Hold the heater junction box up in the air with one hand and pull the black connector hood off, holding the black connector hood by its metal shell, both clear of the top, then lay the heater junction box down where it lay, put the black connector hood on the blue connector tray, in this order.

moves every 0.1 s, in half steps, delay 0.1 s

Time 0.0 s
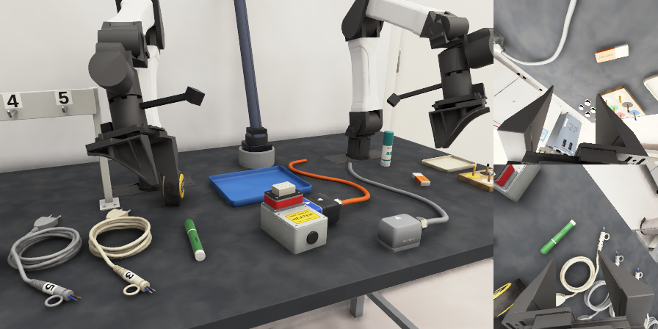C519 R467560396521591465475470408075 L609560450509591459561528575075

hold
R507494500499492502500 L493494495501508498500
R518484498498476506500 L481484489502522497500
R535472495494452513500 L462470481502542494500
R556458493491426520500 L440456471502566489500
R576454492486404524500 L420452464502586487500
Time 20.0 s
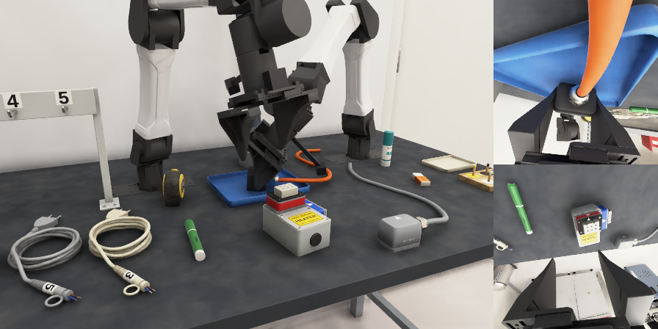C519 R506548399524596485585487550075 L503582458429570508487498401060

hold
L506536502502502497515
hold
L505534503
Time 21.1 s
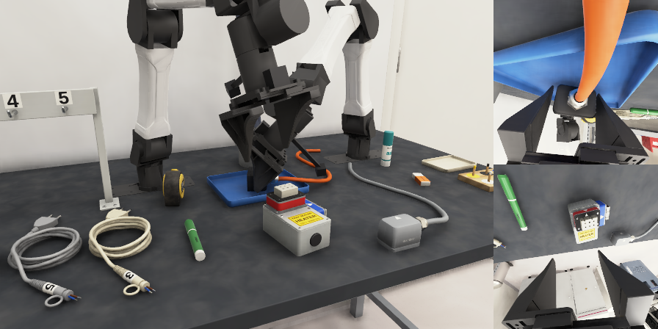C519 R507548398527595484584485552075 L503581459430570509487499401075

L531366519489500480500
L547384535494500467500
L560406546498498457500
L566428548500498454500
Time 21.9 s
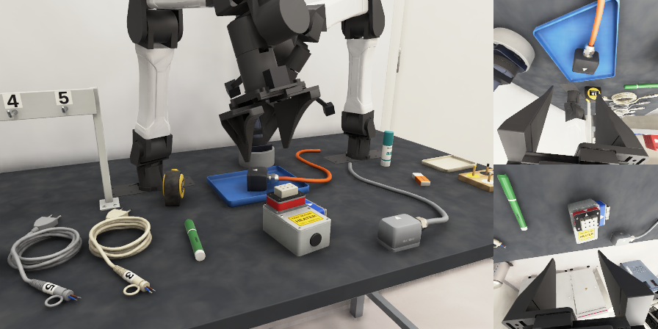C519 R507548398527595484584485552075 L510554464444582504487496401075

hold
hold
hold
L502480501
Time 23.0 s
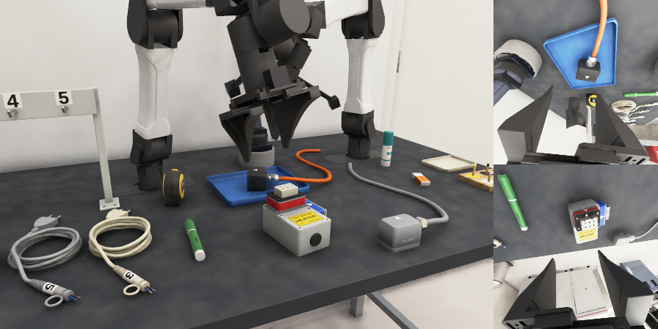C519 R507548398527595484584485552075 L513554466450586506488499401075

done
